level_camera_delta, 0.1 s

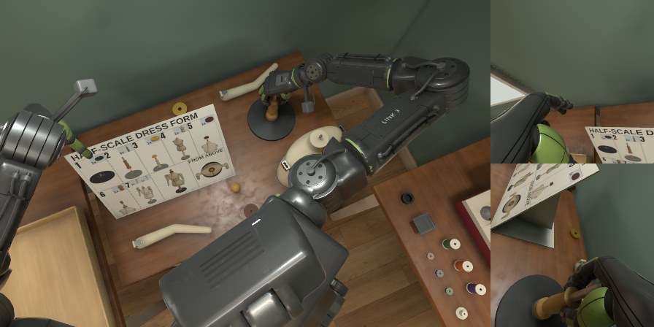R 80 968 458, 1 100 1, -99 1 13, 18, tips 15 31 124, 23 64 125, 6 63 124, -10 42 56, -22 41 51. L -363 618 220, 0 100 0, 79 0 -61, 96, tips 15 12 123, 23 -106 124, 6 -106 125, -10 -40 66, -21 -39 59. Base. Camera 1109, -1 97 26, 100 1 0

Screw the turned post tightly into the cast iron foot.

R500499500501516501485t503512497i499492498m500495498r500500500l501499501 L500500500t500500500i500500500m500500500r500499500l501500500 B500500500
